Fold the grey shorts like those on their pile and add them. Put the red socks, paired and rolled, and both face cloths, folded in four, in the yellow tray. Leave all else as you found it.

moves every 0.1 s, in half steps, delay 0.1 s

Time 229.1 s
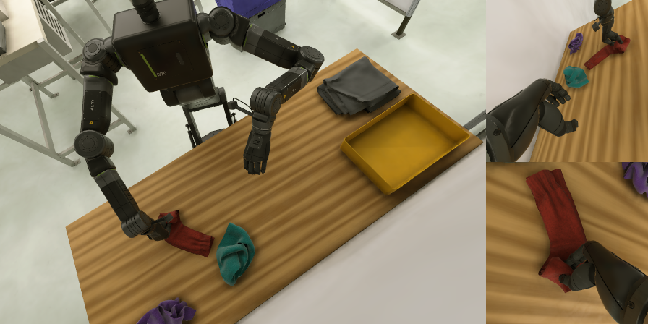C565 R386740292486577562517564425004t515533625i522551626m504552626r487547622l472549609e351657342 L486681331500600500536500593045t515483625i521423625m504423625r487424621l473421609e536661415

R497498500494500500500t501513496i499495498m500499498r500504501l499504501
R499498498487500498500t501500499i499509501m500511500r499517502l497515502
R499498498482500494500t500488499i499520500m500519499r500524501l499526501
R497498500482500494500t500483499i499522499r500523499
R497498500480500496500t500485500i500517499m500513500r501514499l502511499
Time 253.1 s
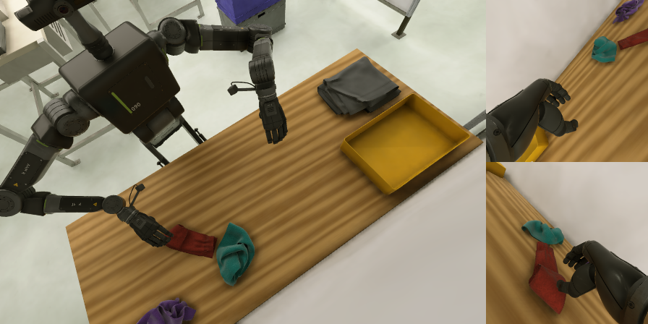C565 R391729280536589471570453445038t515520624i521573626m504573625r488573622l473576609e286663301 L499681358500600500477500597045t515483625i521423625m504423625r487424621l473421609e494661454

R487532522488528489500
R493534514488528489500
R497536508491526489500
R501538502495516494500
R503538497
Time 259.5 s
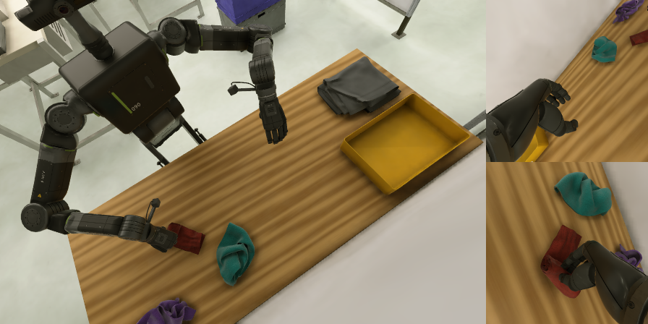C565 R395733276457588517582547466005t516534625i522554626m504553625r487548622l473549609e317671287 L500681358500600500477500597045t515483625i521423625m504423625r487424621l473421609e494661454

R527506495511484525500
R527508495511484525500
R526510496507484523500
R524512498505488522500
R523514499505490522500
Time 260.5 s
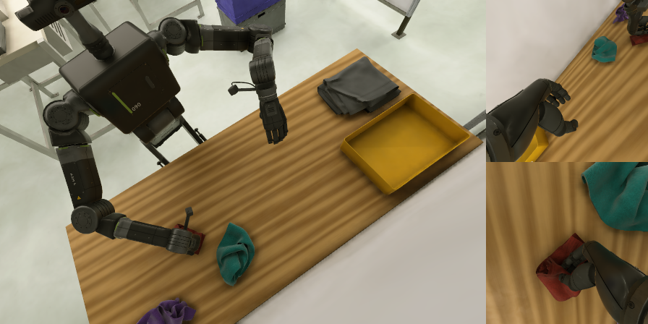C565 R406739274425564514563577489004t516534625i522554626m504553625r487548622l473549609e352676287 L500681358500600500477500597045t515483625i521423625m504423625r487424621l473421609e494661454

hold
hold
hold
hold
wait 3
R500498500499500490500t500513496i499492497l499500500
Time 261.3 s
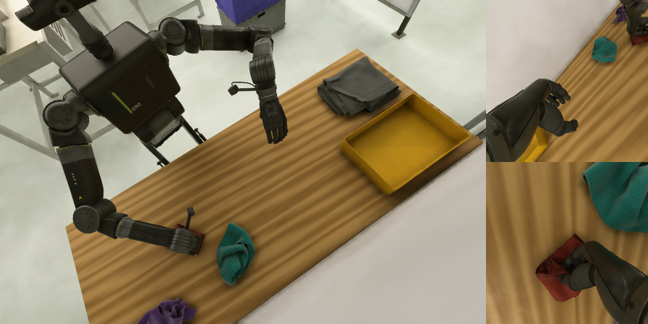C565 R406739274425564514563576488004t516534625i522554626m504553625r487548622l473549609e352676287 L500681358500600500477500597045t515483625i521423625m504423625r487424621l473421609e494661454

R500498500497500481500t500505498i499500499m500504500r500508501l498507501
R500498500496500477500t499493500i499511500m500514501r499521502l499515501
R501500502496500477500t499486500i499516500m500519500r500521500l500524500
R501498502496500477500t499485500i500515499r501514499l501518499
R500498500496500477500i500511499r501508499l501509499
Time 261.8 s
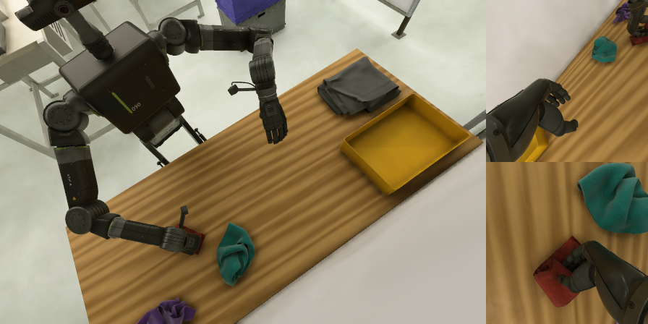C565 R407740274437577511576564486027t515526625i521566626m504568625r487567622l471568610e342677286 L500681358500600500477500597045t515483625i521423625m504423625r487424621l473421609e494661454

R502498499496500477500t500497500i500505499m500503500r500505500l501505499
R503498500496500477500i500502500r500504500
R501498502496500477500
R500496500496502477500
R502496499496502477500e463494500
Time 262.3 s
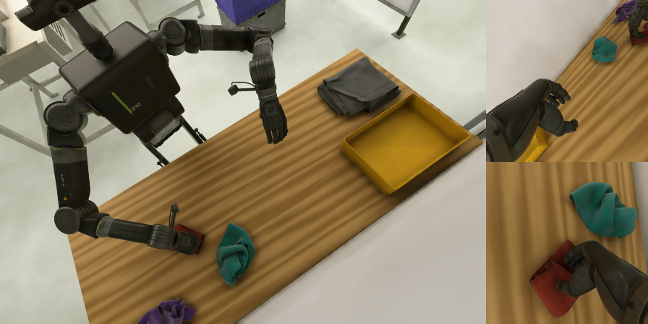C565 R408740274457590508589543484038t515520625i521573625m504573625r487574622l473576609e332677287 L500681358500600500477500597045t515483625i521423625m504423625r487424621l473421609e494661454

R503496500496500477500
R501496502496500477500
R498496501496500477500
R500496500496500477500
R501496502496500480500
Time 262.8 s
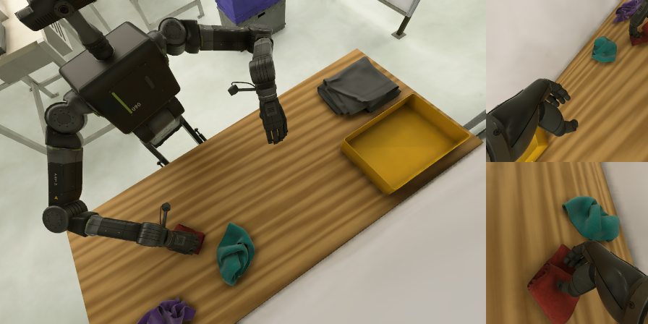C565 R410740273475597505595525483039t515520625i521573625m504573625r487574622l473576609e322676288 L500681358500600500477500597045t515483625i521423625m504423625r487424621l473421609e494661454

R501498502498500488500
R500498500499500496500
hold
hold
hold
R503478500
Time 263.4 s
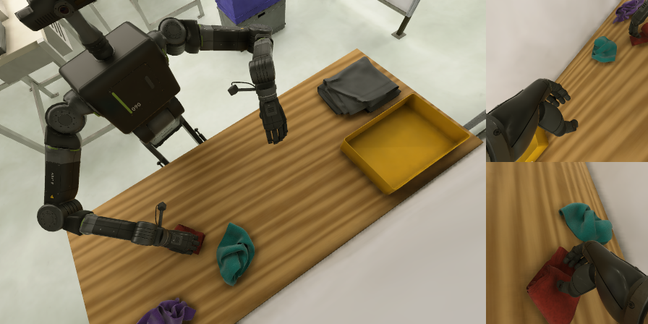C565 R410739273483598503597517482039t515520625i521573625m504573625r487574622l473576609e319676289 L500681358500600500477500597045t515483625i521423625m504423625r487424621l473421609e494661454

R507460499
R506454500499502496500
R500460503498504491500
R493468504496508483500
R485478505492510475500
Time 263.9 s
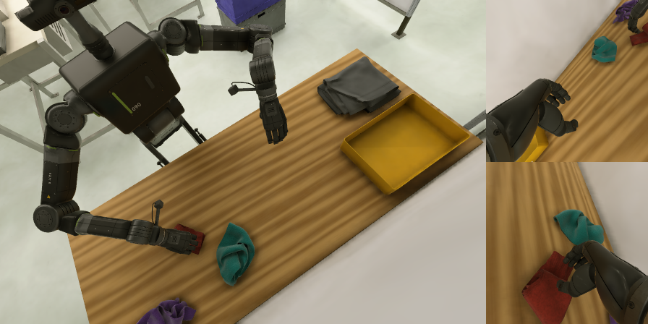C565 R411730273490599501597510479038t515520625i521573625m504573625r487574622l473576609e315673288 L500681358500600500477500597045t515483625i521423625m504423625r487424621l473421609e494661454

R477484507492510472500
R472484508492510472500
R467486510492512472500
R461488512492512472500
R456492514492512472500
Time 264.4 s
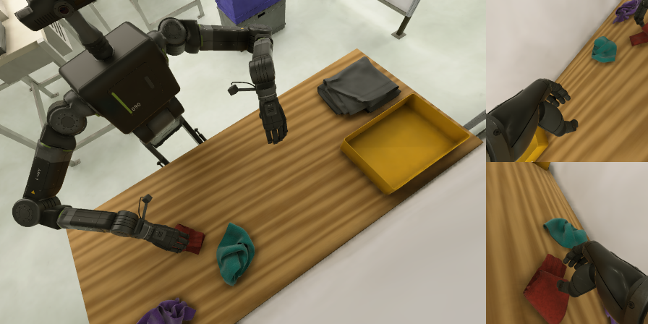C565 R404726275516599493593483469038t515520625i521573625m504573625r487574622l472576609e298666294 L499681358500600500477500597045t515483625i521423625m504423625r487424621l473421609e494661454

R453494516491512474500
R453496516493510477500e445478537
R455498515495508478500e450482537
R471500509495504485500e468494527
R488502505
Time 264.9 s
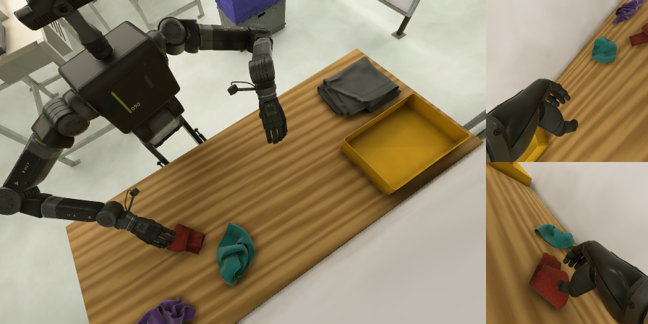C565 R394725279535593486585462464038t515520625i521573625m504573625r487574622l473576609e284661303 L499681358500600500477500597045t515483625i521423625m504423625r487424621l473421609e494661454

hold
hold
hold
hold
R498514510496510493500t500498500i500502500m500502500r500502500l500502500
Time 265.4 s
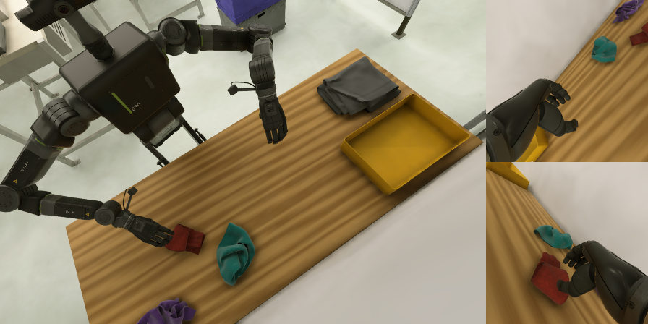C565 R394725278535593485585462464038t515520625i521573625m504573625r487574622l473576609e284661303 L499681358500600500477500597045t515483625i521423625m504423625r487424621l473421609e494661454

R495530515491520484500
R490538516490524482500
R492538512489524483500
R497538508489522483500
R498540504490518485500
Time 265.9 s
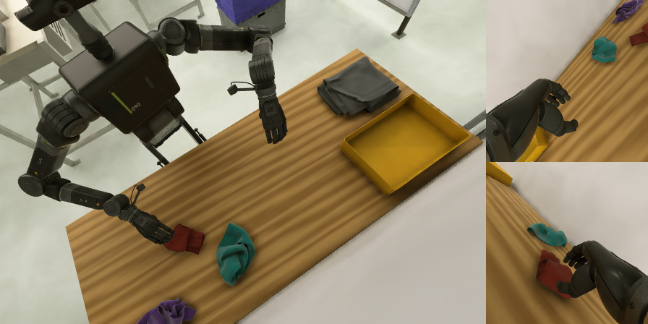C565 R393734281544584470569446452042t515518625i521575625m504575625r487576622l472578609e283689333 L499681358500600500477500597045t515483625i521423625m504423625r487424621l473421609e494661454

R502540499494510492500
R505538496
R505522493
hold
hold
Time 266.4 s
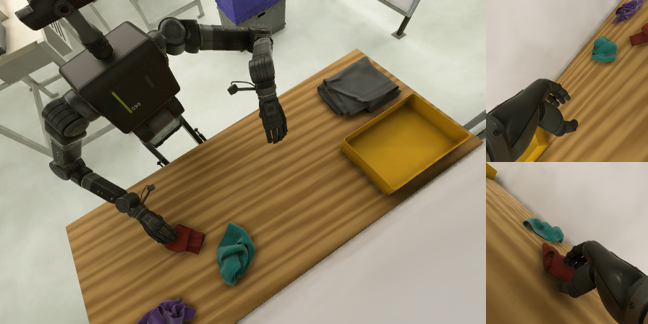C565 R393741280546582465565443451040t515520624i521575625m504575625r487576622l472578609e288697343 L499681358500600500477500597045t515483625i521423625m504423625r487424621l473421609e494661454

hold
R502504499t500502500i500497500m500497500r500497500l500496500
R503506497t500505500i500495500m500495500r500495500l500494500
R503506495r500495500l500494500
R506504495t500503500i500495500m500495500r500495500l500494500
R506504495t500503500i500495500m500495500r500495500l500495500
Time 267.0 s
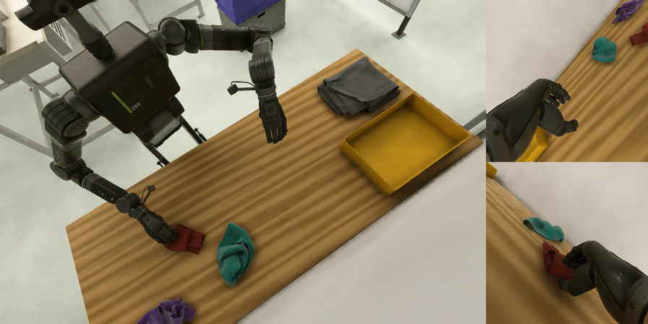C565 R394742280546582465565443451029t515526624i521570625m504570625r487570622l472571609e289697343 L499681358500600500477500597045t515483625i521423625m504423625r487424621l473421609e494661454

R505504496i500495500m500495500r500495500l500495500
R505504496t500502500i500495500m500495500r500494500l500495500
R505504496t500502500i500495500m500495500r500494500l500495500
R505506496t500502501i500495500m500495500r500494500l500496500
R505506496t500502501i500494500m500495500r500494500l500495500
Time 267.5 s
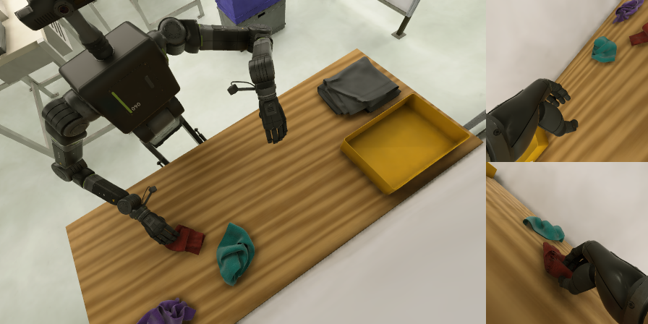C565 R395743279546582465565443451017t515531624i521564626m504563625r487562622l472563609e290698342 L499681358500600500477500597045t515483625i521423625m504423625r487424621l473421609e494661454

R505506496t500502501i500494500m500495500r500494500l500496500
R505508496t500504500i500493499m500494499r500494500l500496500
R505508493t500505500i500491499m500494499r500494499l500496500
R505510493t499500500i500491499m500494499r500493499l501496500
Ri500497499m500494500r500493499l501495500
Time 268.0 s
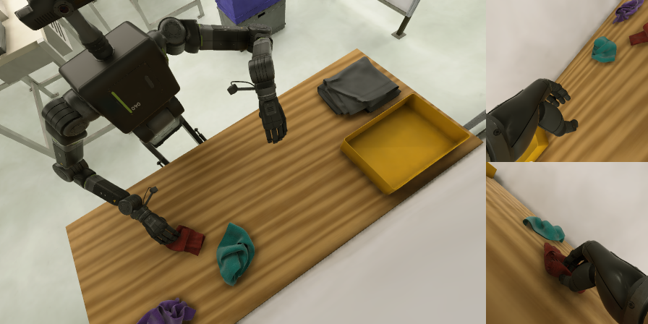C565 R396743279546582465565442451011t515533625i522560627m504558626r487555622l472557609e291699341 L499681358500600500477500597045t515483625i521423625m504423625r487424621l473421609e494661454

Rt500500499m501493499r500494500l500495500
Rm501495499r501494499l500496500
Rt500506499i499491498m501497498r501497499l500497500
Rt501511498i499489498m500496498
R499510498503502500500t501514496i499488496m500496497r501497498
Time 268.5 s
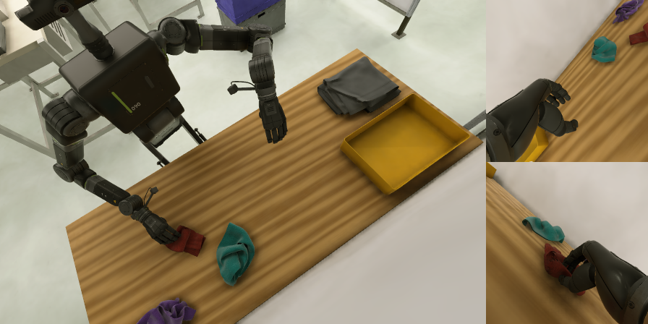C565 R396743278546581465565442451010t515532624i521558627m504556626r487551623l472551609e291699342 L499681358500600500477500597045t515483625i521423625m504423625r487424621l473421609e494661454

Rt501514496i499489496
Rt501514496i499489496m501495498l500499500
hold
R499510498
R494510500
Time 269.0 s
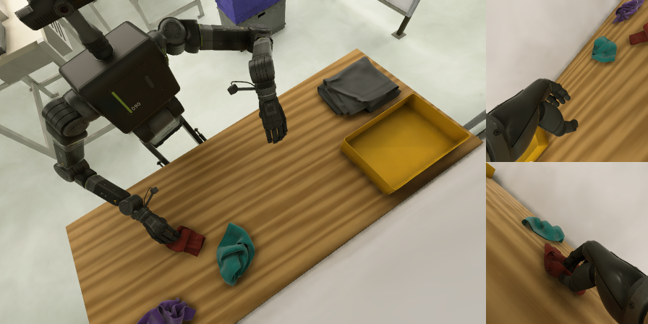C565 R396743278546581465565442451009t515533624i521558627m504556626r487551622l472550609e291699342 L499681358500600500477500597045t515483625i521423625m504423625r487424621l473421609e494661454

R484510503
R477510504503500503500r500497498
R471508503
R470506505503500503500
R470506505504502505500r501497499
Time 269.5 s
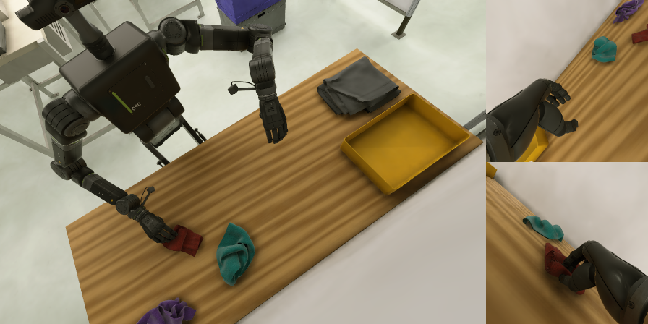C565 R391743280546582465566443451009t515534625i521558627m504557626r487551622l472550609e287696344 L499681358500600500477500597045t515483625i521423625m504423625r487424621l473421609e494661454

R474504504505500506500
R480498501509498511500
R490490498513498515500
R503484495517496523500
R510478494518494524500
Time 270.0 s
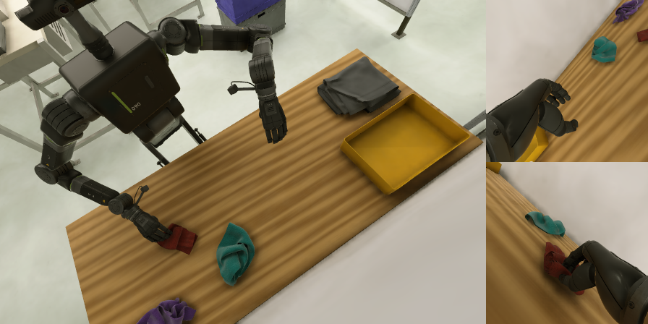C565 R387740280535590475574457448008t515533625i521557626m505556626r488550622l472550609e281685329 L499681358500600500477500597045t515483625i521423625m504423625r487424621l473421609e494661454

R512476492518492524500e511416375
R515474493516492525500e525418384
R515474493516492525500
R515478493516490525500
R515480490515488527500
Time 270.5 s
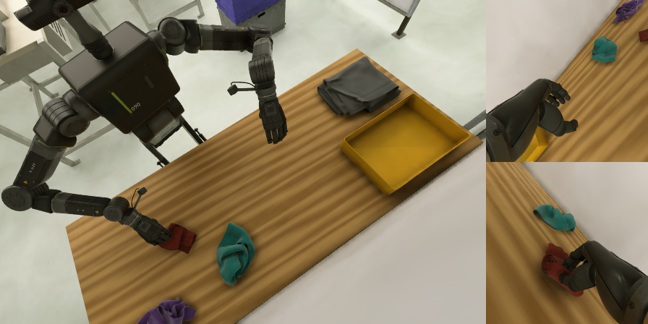C565 R390735278513599491585484449008t516533625i521556626m505555626r488550622l472550609e288667302 L499681358500600500477500597045t515483625i521423625m504423625r487424621l473421609e494661454

R518482490513488528500
R522484492513486528500
R525484492515486527500
R526486491515486527500m500496498
R528490492515486527500
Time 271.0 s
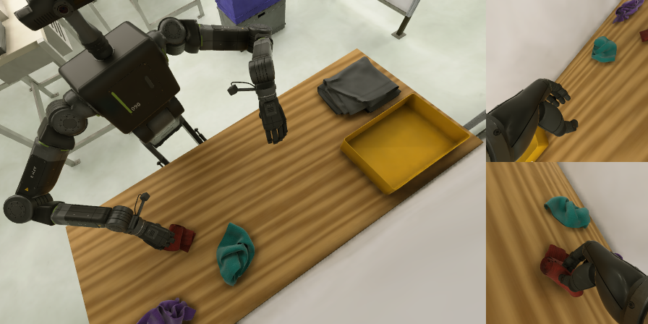C565 R395731276488599504591513460007t516533625i521556626m504555626r488549622l472550609e300667293 L499681358500600500477500597045t515483625i521423625m504423625r487424621l473421609e494661454

R528494492513486528500
R526498494512486529500
R527500495509486529500
R529502494508488528500
R529506494508488528500
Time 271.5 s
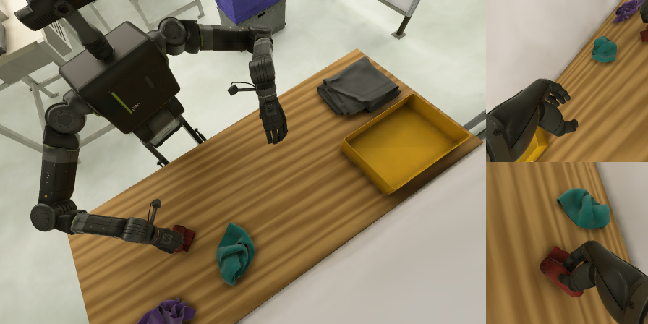C565 R402732274461591511588541475007t516533625i521555626m504554625r488549621l472550609e320674288 L500681358500600500477500597045t515483625i521423625m504423625r487424621l473421609e494661454

R530508495506486529500
R529508497506486529500
R526508496506488529500
R526510496505488527500
R524514498504488523500
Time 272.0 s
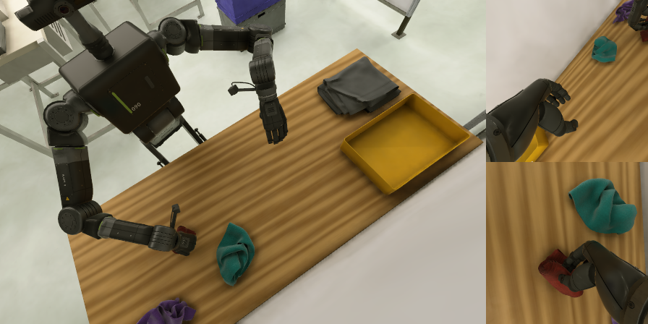C565 R409734273437577510576564488007t516533625i521555626m504554625r488549621l472550609e343676286 L500681358500600500477500597045t515483625i521423625m504423625r487424621l473421609e494661454

R523518499503490521500
R520520499501490520500
R518520500501490520500
R513516500501492517500
hold
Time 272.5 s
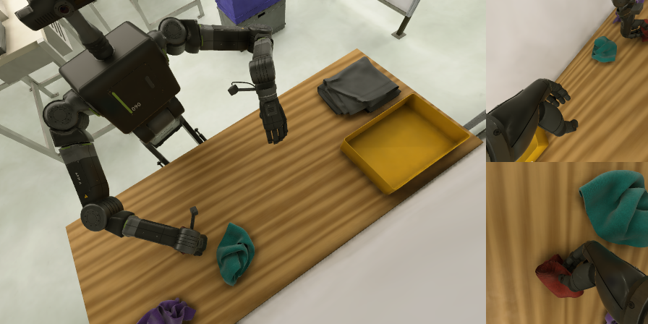C565 R413739272424565506565576495007t516533625i521555626m504554625r488549621l472550609e361676289 L500681358500600500477500597045t515483625i521423625m504423625r487424621l473421609e494661454

hold
hold
hold
hold
R501500502499500490500
